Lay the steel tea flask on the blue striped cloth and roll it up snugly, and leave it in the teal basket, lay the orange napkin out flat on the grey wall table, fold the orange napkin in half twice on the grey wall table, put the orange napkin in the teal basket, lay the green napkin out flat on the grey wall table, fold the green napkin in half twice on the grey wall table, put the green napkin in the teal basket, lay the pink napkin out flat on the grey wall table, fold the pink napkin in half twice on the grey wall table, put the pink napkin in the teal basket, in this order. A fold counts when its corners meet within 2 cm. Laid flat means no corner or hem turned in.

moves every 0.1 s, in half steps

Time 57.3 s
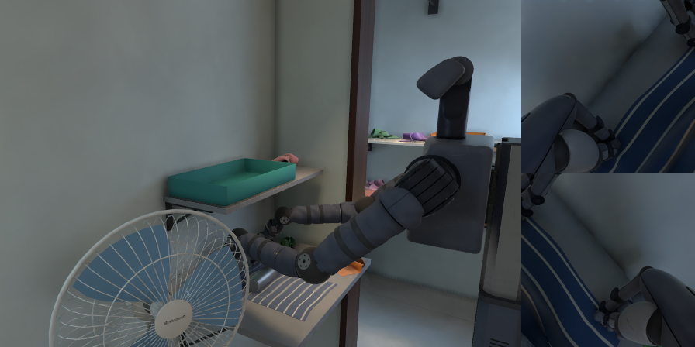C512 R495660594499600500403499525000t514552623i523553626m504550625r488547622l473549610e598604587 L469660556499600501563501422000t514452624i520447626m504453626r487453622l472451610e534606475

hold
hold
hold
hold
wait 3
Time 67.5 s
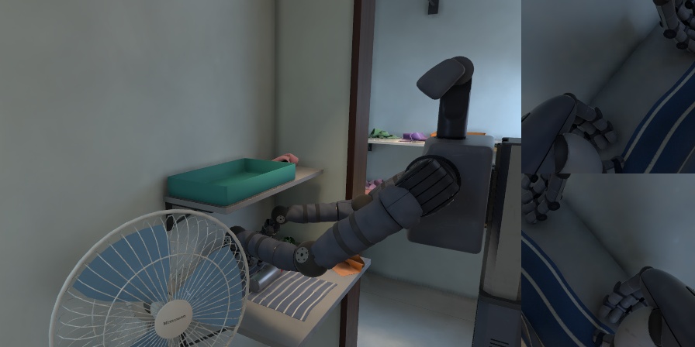C512 R493660594502600499403503525016t515531624i521560625m503563625r488563622l472565610e594601585 L468660557502600498563497423016t516469624i521439625m504437625r488437622l473435610e533604479

R487508510i500505501 L489508506t499498500
R488508508 L487508506i500497501
R488508508i500505501 L487508506
R488506508i500505501 L489510506i500496501
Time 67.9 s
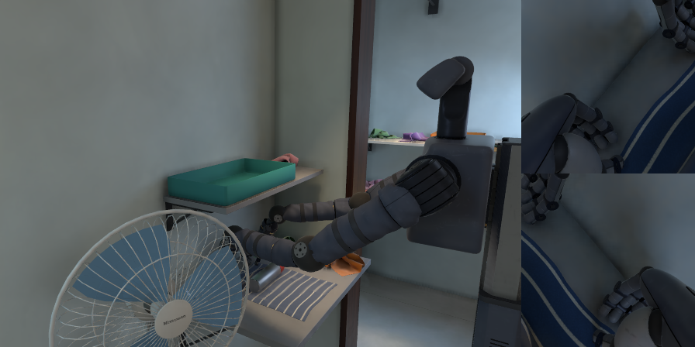C512 R491660595502600499403503525017t515531624i521562625m503563625r488563622l472565610e592599584 L466660558502600498563497423015t516468624i521439625m504437625r488437622l473435610e532601481

R487506510i500505501 L489510506t499500500i501495501
R486508508 L489510506
R490506505 L492510505
L495510502t499500500
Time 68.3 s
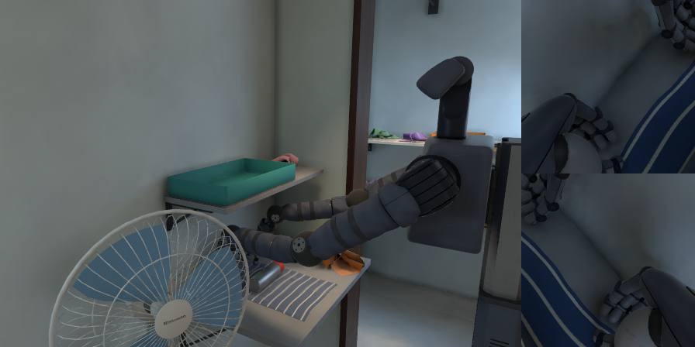C512 R489660596502600499403503525017t515531624i521563625m503563625r488563622l472565610e589596582 L464660559502600498563497423016t515469624i522438625m504437625r488437622l473435610e532599484

hold
Rt500500501i500505502 L498508499i500495501
hold
Li499496501
R499508502t500501500
Ri501504501
Lt500503500i500494501m500498500r500498500l500498500
R499504502502500501500t500497499i501507500m501503500r500503500l500503500 L497504497501500503500t500504500m500497500
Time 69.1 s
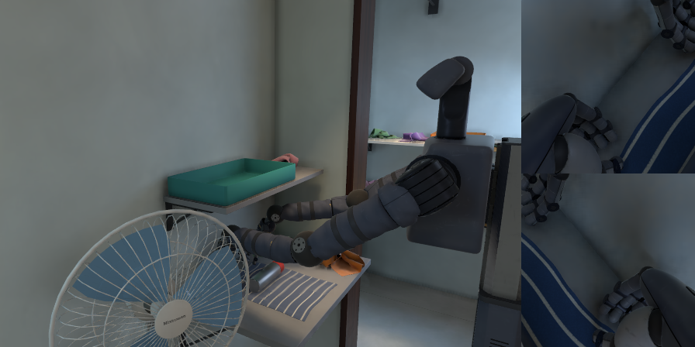C512 R489660596502600499403502525017t515531625i521563626m503563625r488563622l472565610e589596582 L464660559502600499563498422019t515470624i521436625m504436625r488436622l473434610e532599484

R503496499502500505500t500499499i500504500m501500500r500500499l500500499 L500496496502500505500m500498500
R503488497t500494499i500509500m500505500r500504500l500504500 L504488495503500503500t500506500i500492501m500496500r500497500l500496500
R504482495501500503500t500497500i500501500m500502501r500502500l500502500 L506482496t500503500i500496500m500498500r500498500l500498500
R506482496t500494500i500503499m500506500r500506500l500506500 L507482494t501504500m500495500r500495500l500495500
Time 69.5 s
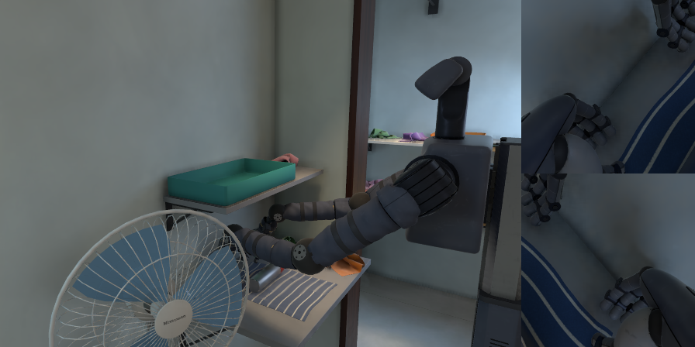C512 R490657596499600501403499526027t515527624i522570626m504567625r488567622l472569609e592599585 L465657558500600500563500422029t514475624i521428626m504433625r488433622l473431610e532602480

R505488498t500498500i500498499m500502500r500503500l500503500 L504488495t501501500i500502499m500498500r500497500l500497500
R503496497t500494500i500503500m500506500r500506500l500506500 L505494498t500504500i500498499m500495500r500494500l500494500
R503500497t500498500i500501500m500502500r500502500l500502500 L505498498t500502500i500500499m500498500r500498500l500498500
R506500496t500494500i500505500m500506500r500506500l501506500 L506500496t500506500i500495500m500494500r500495500l500495500
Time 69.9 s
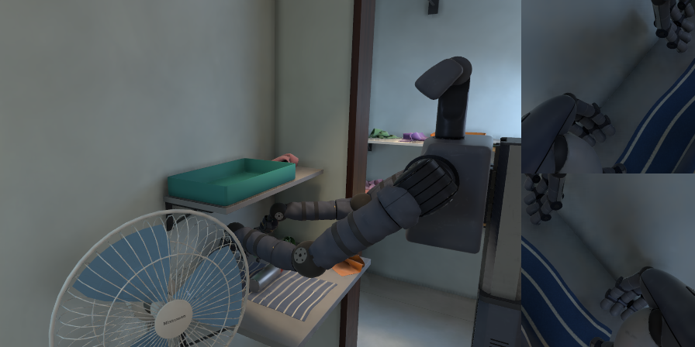C512 R490656595499600501403499525035t515522624i522571625m504571625r488572622l472574609e594600585 L466656557500600500563500422035t515478624i521428625m504428625r488427622l473425610e532603478

Rt500499500i499501500m500501500r500501500l501501500 L507500494t500502500i500498500m500498500r500498500l500498500
R503500497t500494500i500506500m500506500r500506500l500506500 L506500496t500506500i500494500m500494500r500494500l500494500
R505500498t501498500i500502500m500501500r500501500l500501500 L504500495t500502500i500498500m500499500r500498500l500498500
R506500496t501493500i500507500m500507500r500507500l500506500 L504500495t500506500i500494500m500494500r500494500l500494500
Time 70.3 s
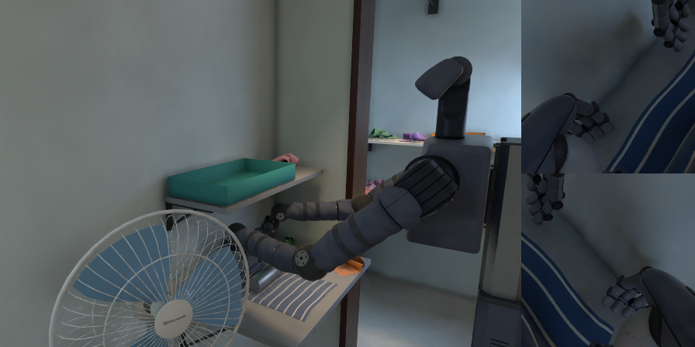C512 R492656595499600501403499526044t515518624i521576625m504576625r488577622l472579610e595601586 L467656556500600500563500422044t515483624i521423625m504423625r488423622l473421610e533605476

R504500495t500499500i500501500m500501500r500501500l500501500 L506500496t500502500i500499500m500499500r500499500l500499500
R504500495t500493500i500506500m500507500r500507500l500505500 L506500496t500507500i500494500m500494500r500494500l500494499
R506500496t500499500i500501500m500501500r500501500l500501500 L506500496t500502500i500499500m500499500r500499500l500499499
R504500495t500493500i500507500m500507500r500507500l500507500 L506500496t500507500i500494500m500493500r500493500l500496500
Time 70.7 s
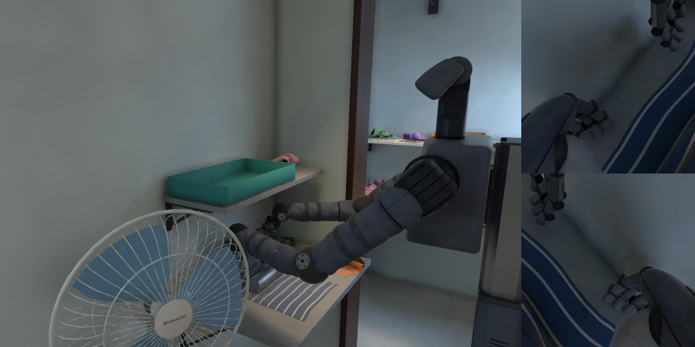C512 R493656593499600501403499525053t515513624i521581625m504581625r488582622l472583610e596602586 L468656555500600500563500422054t515488624i521419625m504419625r488418622l473416609e534606475

R503500497t500499500i500501500m500501500r500501500l500503500 L506500496t500501500i500499500m500499500r500499500l500499500
R505500498t500493500i500507500m500507500r500507500l501503500 L504500495t500507500i500493500m500493500r500493500l500496500
R506500496l500504499 L504500495l500497500
R503504497 L503506497
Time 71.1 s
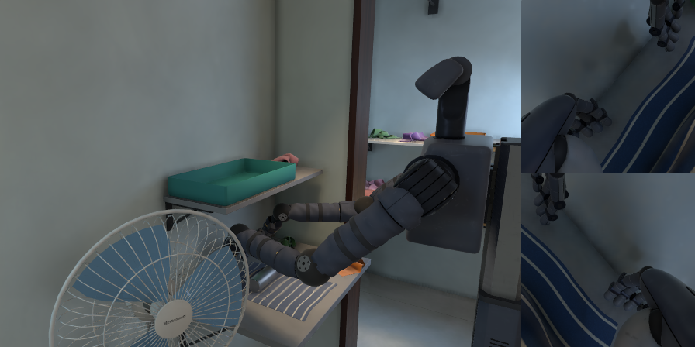C512 R493656593499600500403499525067t515506624i521588626m504588625r488589622l472589609e597603586 L469656555500600500563500422067t515494624i521412625m504412625r488411622l473411609e534607473

R502512501 L503512499
R500516500 L502514501l500498499
R500514500 L500514500
R500510500 L500512500
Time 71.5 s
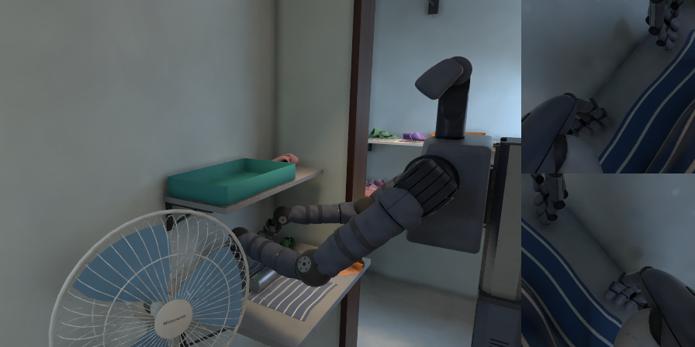C512 R494659593499600500403499525068t515506624i521588625m504589625r488589622l472591609e597604586 L469660554500600500563500422069t515495624i521411625m504411625r488411622l473410608e535607473

R501508498 L500508500
R501504498
R500502500
L500502500
Rt500499500 Lt501499500
hold
R500504500 L500504500
R500506500 L500506500
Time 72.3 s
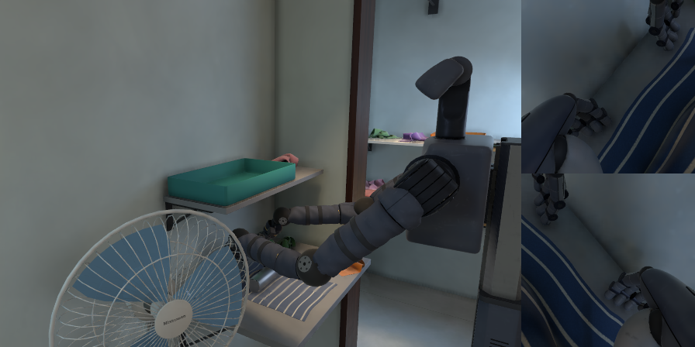C512 R493660593499600500403499525069t515505624i521588625m504589625r488589622l472591609e597604585 L469660554500600500563500422069t515495624i521411625m504411625r488411622l473409608e535607474

L500508500
R500508500 L500510500m501500500
hold
R500510500t501499501
L500512500
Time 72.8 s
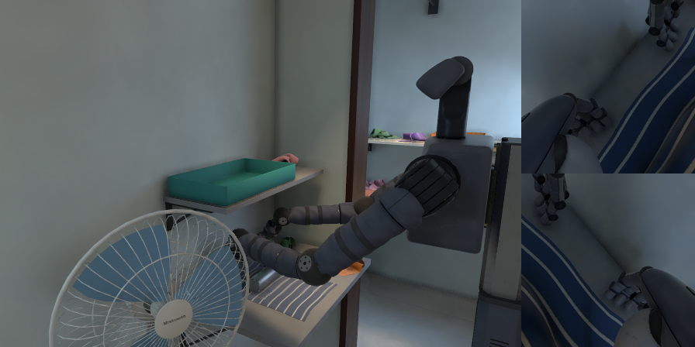C512 R493660593499600501403499525069t514505624i521588625m504589625r488589622l472591609e597603585 L469660555500600500563500423069t515496624i521411625m504411625r488411622l473409608e535607474

Lt501498501m500500501
Rt502500500
hold
hold
L501514498
Rt503499500
hold
Lt502497500m500499500
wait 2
Rt502501500i500499500m500498500r500498500l500498500 Lt501497500i500502500m500501500r500501500l500502501
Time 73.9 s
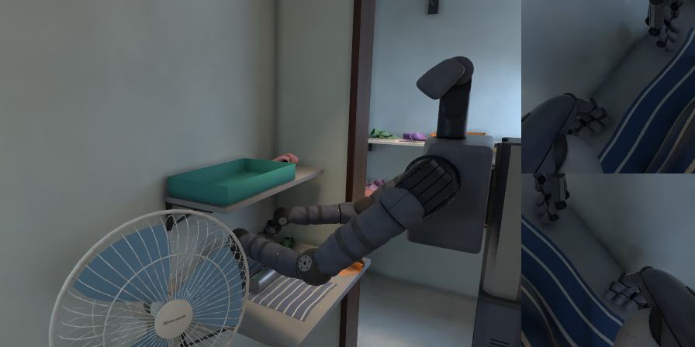C512 R493660592500600500403499525069t515505624i521588625m504589625r488589622l472591609e597603585 L469660555500600500563500422069t515495624i521411625m504411625r488411622l473409608e535607474

R499512502t501503500m500499500r500494500l500495500 L499514502r500507500l500506501
R497512503t501509500i500495500m500497500l500495500 Lt501491500i500505500m500503500l500506501
R497510503t501518500i500491500m500495500r500496500 L499514504t501483500i500508500m500505500l500505500
R495510502t502526498i499488499m500493499r500498500l500498500 L496512505t501476498i500512499m500507499r500502500
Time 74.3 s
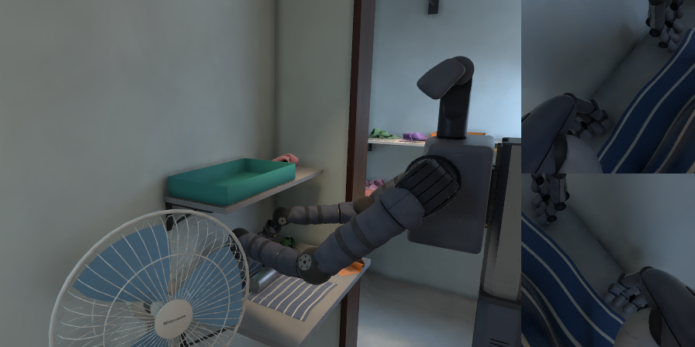C512 R493660592500600500403500525056t515512624i521581625m504585625r488583622l472585609e596603585 L469660555500600500563500422058t514489624i521419625m504415625r488417622l473416609e535607475

R494512504t502524497i499489499m500492499r500496500l500496500 L496514505t502474497i500512499m500508499r500504500l499503500
R493512506t500496500i500501500m500497500r500498500l500498500 L494514504502500501500t501502500i500499500m500503500l499503500
R494510504t499486502 Lt501511501r500501500l499500500
R495510502t499484502i501505501m500499501r500498500l500499500 L497512503t500514502i500495501m500501501r500501500l500501500
